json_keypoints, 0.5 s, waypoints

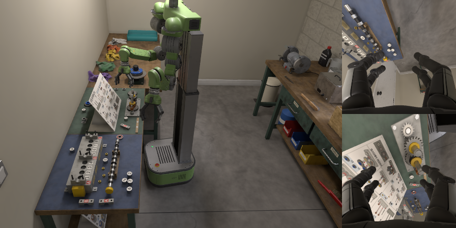R 381 -66 1016, 9 17 -98, -87 50 1, 101, tips 19 -58 147, 18 58 147, -18 59 147, -18 -59 147. L 280 569 1130, 18 33 -93, -88 47 0, 64, tips 18 40 146, 18 -40 147, -18 -40 146, -18 40 147. Base. Camera 482 1741 2023, -22 -78 -58, -97 23 5
{"right": {"points": [369.8, -87.0, 1133.1, 433.4, -96.0, 1015.2, 328.6, -36.2, 1015.8], "thumb": [18.8, -58.2, 146.8], "index": [18.4, 58.5, 147.0], "middle": [-18.4, 58.7, 146.9], "ring": [-18.4, -58.6, 146.9]}, "left": {"points": [258.6, 529.2, 1240.6, 242.9, 589.3, 1129.6, 317.0, 549.4, 1129.5], "thumb": [18.2, 39.9, 146.3], "index": [18.4, -40.2, 146.7], "middle": [-18.4, -40.4, 146.5], "ring": [-18.4, 40.4, 146.6]}, "base": [0.0, 0.0, 0.000]}

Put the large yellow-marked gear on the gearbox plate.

{"right": {"points": [405.9, -143.7, 1127.7, 460.6, -102.1, 1012.2, 340.8, -119.5, 1012.6], "thumb": [18.8, -58.4, 146.8], "index": [18.4, 58.3, 146.9], "middle": [-18.4, 58.4, 146.8], "ring": [-18.4, -58.4, 146.8]}, "left": {"points": [259.1, 529.4, 1241.0, 243.4, 589.5, 1130.1, 317.2, 549.8, 1129.8], "thumb": [18.2, 39.7, 146.3], "index": [18.4, -40.6, 146.7], "middle": [-18.4, -40.6, 146.5], "ring": [-18.4, 40.6, 146.6]}, "base": [0.0, -0.1, 0.000]}
